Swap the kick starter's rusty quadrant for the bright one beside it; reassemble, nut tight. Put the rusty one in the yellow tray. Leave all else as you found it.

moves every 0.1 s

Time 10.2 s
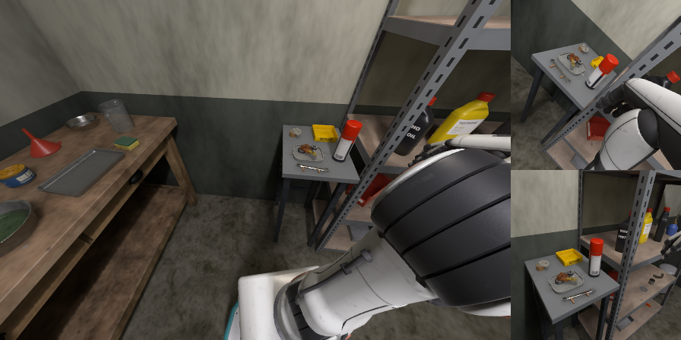C545 R634591332500600499487500599136t521485675i530648677m506649678r482650673l460647646e546530269

R499500500
Ri499500500m500498500
Ri497500500m500473498r500485502l500497502
Ri494500500m501437479r501441491l502469509
Ri493500499m502422446r502416458l509424494
Rm503443439r503428424l511413455
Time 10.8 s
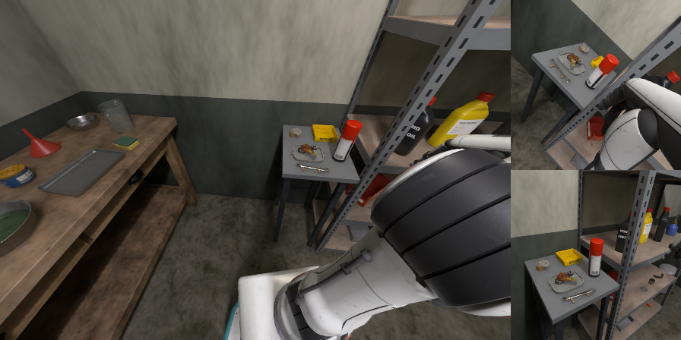C545 R634591332499600499487501599104t521484675i523646677m507574641r484575648l466590651e546530269

Rm502476455r501466433l506444432
Rm501495482r501493464l502483451
Rm500498491r501500491l501500480
Ri499501500m500500494r501500497l501501493
R496499504499501500500t500506501i499496500m500500495l501501494
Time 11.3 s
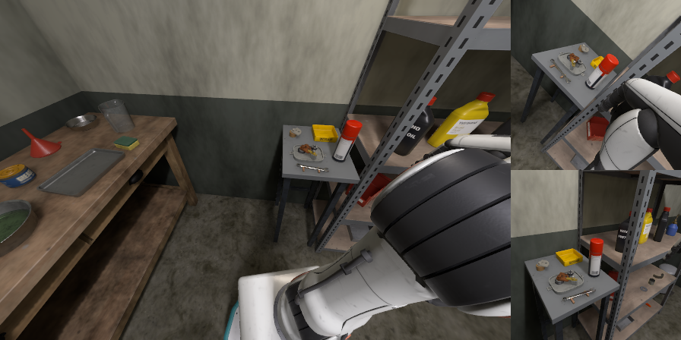C545 R634591332499600499487500599097t521484675i522643678m508562608r486557595l470554589e546530269

R490499509497503500500t500511501i500490500
R482499515494505500500t500513501i500488500
R475499521493508500500t500513500i500489500
R467499526492511500500t500513500i500488500
R460499529492514500500t500513500i500488500
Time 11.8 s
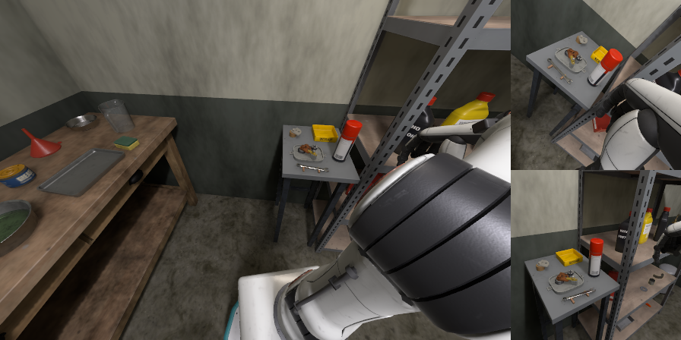C545 R621591342498599486502514599067t522505676i521624678m508562606r486557594l470555585e539530267

R457499530494515499500t500513500i500489500
R456500529495516499500t500512500i500488495
R456501527497516500500t500510499i500488490
R456502525498516500500t500509494i501488482
R455503523499517500500t500510486i502489483
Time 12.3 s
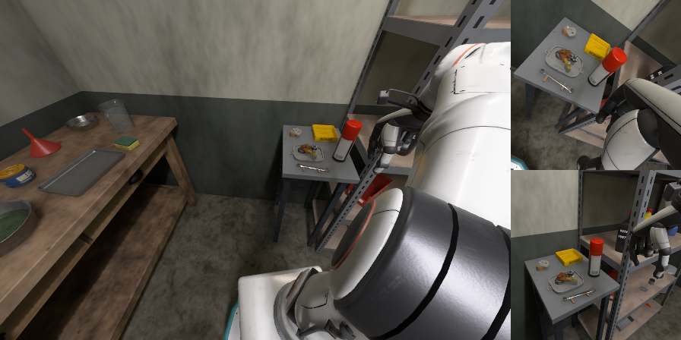C545 R597592356494597478532523592039t522522673i522604664m508562606r486557594l470555585e532530259

R455504522500517500500t500509484i502490489
R456506520501516500500t500503491i502490496
R456507519502516500500t501505490i501490499
R455509518502517500500t502509494i501495500
R455510518502517499500t502511495i500495500
